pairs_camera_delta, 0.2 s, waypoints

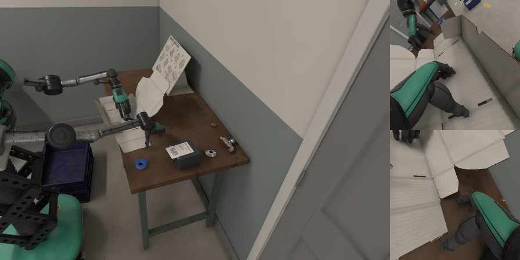R -225 47 1301, -9 78 62, 29 -57 76, 96, tips 15 -14 122, 21 104 125, 4 108 124, -13 108 121, -28 106 101. L -447 -111 1478, -6 78 62, -52 -56 65, 92, tips 15 8 124, 21 -98 125, 3 -100 124, -12 -100 122, -27 -100 105. Base. Camera 1771, 8 -78 -63

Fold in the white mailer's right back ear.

R: position x=-9 y=-20 z=+21 rotation rx=-0.2 ry=+0.1 rz=-0.2 thumb thumb_x=+0 thumb_y=+0 thumb_z=+0 index index_x=+0 index_y=+4 index_z=-2 middle middle_x=+0 middle_y=+1 middle_z=+0 ring ring_x=+0 ring_y=+0 ring_z=+0 little little_x=+0 little_y=+0 little_z=+1 | L: position x=-4 y=+10 z=+9 rotation rx=+0.4 ry=-1.4 rz=+0.8 grip=-4 thumb thumb_x=+0 thumb_y=-4 thumb_z=+1 index index_x=+0 index_y=+0 index_z=+0 middle middle_x=+1 middle_y=+1 middle_z=+2 ring ring_x=+0 ring_y=-1 ring_z=+0 little little_x=-1 little_y=+0 little_z=+0 | base forward=+0 left=+0 turn_left=+0.0
